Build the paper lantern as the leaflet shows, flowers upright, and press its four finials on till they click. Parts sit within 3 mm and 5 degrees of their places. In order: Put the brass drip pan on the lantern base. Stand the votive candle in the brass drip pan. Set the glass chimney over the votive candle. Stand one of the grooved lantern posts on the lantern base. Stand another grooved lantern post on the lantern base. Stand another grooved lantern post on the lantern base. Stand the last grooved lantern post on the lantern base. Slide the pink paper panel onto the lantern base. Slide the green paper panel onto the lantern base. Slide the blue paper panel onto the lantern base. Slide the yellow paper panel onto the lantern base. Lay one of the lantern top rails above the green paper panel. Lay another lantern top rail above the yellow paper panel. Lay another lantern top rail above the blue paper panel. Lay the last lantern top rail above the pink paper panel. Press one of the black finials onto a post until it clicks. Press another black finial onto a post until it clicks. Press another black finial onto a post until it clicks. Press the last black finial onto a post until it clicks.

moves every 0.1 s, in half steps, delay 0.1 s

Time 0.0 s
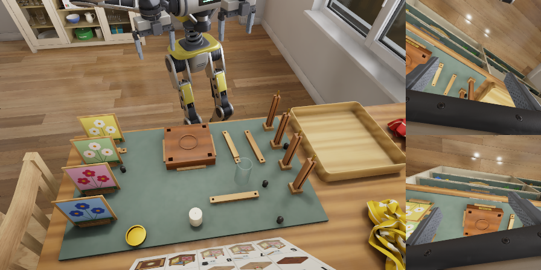C549 R462611448500600500587500548110e399571479 L533602463500600500587500549110e581558516

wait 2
R498500499500502500500
R496500500500508500500
R496500500501512498500
R494502498501516498500e494504506
R490502496502520497500
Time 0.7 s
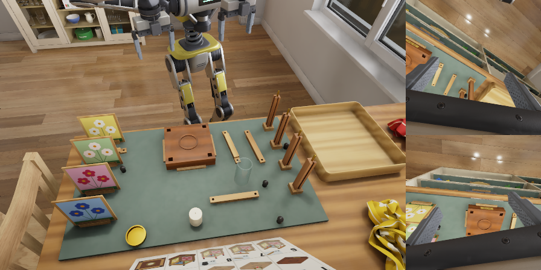C549 R461611448501600500590499544110e398571479 L533602463500600500587500549110e581558516

R489500498500526496500e489510510
R488502497500530496500e490506512
R488504497502534497500e491506511
R488504497503538495500e489514510
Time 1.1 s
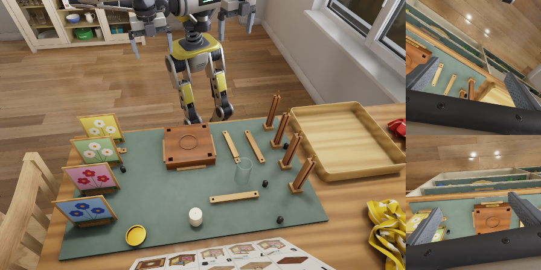C549 R459611447504600501596496527110e396573481 L533602463500600500587500549110e581558516

R487504499504540493500e486520510
R487506499506542494500e487520509
R488508497507546493500e490520508
R490510496509548494500e491520506
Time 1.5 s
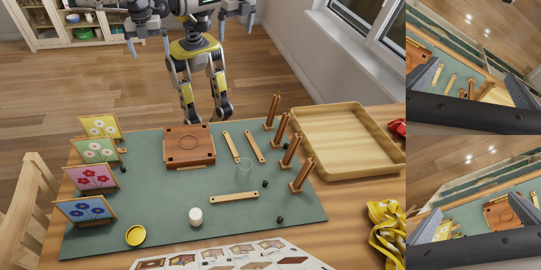C549 R456612447508600503600492497110e394577483 L533602463500600500587500549110e581558516

R494510498510550492500e491522506
R496512500511552493500
R498512499511552493500e494526501
R502512497513554494500e498528496
